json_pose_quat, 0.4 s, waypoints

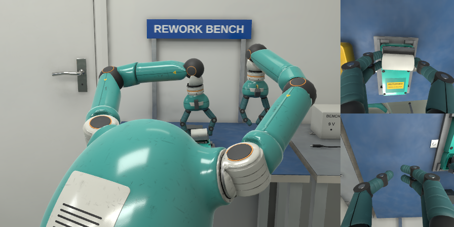R 603 -33 913, 1 1 -100, -55 84 0, 14, tips 0 -16 145, 12 15 147, -12 15 147. L 505 133 864, 11 -4 -99, 54 -84 9, 59, tips 0 40 145, 12 -36 147, -12 -36 146. Base. Camera -773 -641 1309, 79 56 -24, 58 -82 0
{"right": {"position": [0.603, -0.033, 0.913], "rotation": [0.004, -0.284, 0.959, 0.002], "gripper": 0.014, "thumb": [0.000, -0.016, 0.145], "index": [0.012, 0.015, 0.147], "middle": [-0.012, 0.015, 0.147]}, "left": {"position": [0.505, 0.133, 0.864], "rotation": [0.035, 0.958, 0.281, 0.048], "gripper": 0.059, "thumb": [0.000, 0.040, 0.145], "index": [0.012, -0.036, 0.147], "middle": [-0.012, -0.036, 0.146]}, "base": [0.000, 0.000, 0.000]}

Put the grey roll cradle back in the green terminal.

{"right": {"gripper": 0.015, "thumb": [0.000, -0.017, 0.145]}, "left": {"position": [0.504, 0.133, 0.857], "rotation": [0.035, 0.958, 0.281, 0.046], "gripper": 0.044, "thumb": [0.000, 0.023, 0.142], "index": [0.012, -0.022, 0.145], "middle": [-0.012, -0.022, 0.145]}}
